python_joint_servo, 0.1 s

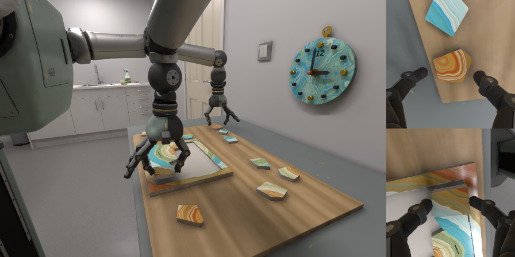R joints 108 25 -112 133 -67 6 22, 341 -92 62, -8 0 -100, -99 12 8, 51, tips 0 -35 145, 23 91 138, 0 33 147, -23 91 138. L joints 96 17 -120 43 -74 24 103, 699 267 49, 1 0 -100, -97 25 -1, 65, tips 0 42 145, 23 -102 129, 0 -40 147, -23 -102 129. Torso joints 672. Base. Camera 268 -501 305, 34 89 -31, 93 -36 -2
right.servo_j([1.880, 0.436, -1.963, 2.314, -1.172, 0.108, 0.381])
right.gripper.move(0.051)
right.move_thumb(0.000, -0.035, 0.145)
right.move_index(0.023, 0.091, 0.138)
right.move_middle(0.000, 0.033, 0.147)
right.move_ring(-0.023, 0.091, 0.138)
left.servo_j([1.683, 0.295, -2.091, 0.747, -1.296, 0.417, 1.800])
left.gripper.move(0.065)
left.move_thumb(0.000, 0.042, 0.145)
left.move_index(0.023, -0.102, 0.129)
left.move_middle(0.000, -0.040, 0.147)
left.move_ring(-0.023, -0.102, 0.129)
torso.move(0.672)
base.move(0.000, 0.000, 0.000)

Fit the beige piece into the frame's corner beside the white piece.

right.servo_j([1.878, 0.432, -1.964, 2.305, -1.172, 0.109, 0.376])
right.gripper.move(0.036)
right.move_thumb(0.000, -0.031, 0.144)
right.move_middle(0.000, 0.028, 0.146)
left.servo_j([1.684, 0.301, -2.087, 0.757, -1.296, 0.411, 1.802])
left.gripper.move(0.066)
left.move_thumb(0.000, 0.043, 0.145)
left.move_index(0.023, -0.103, 0.129)
left.move_middle(0.000, -0.041, 0.147)
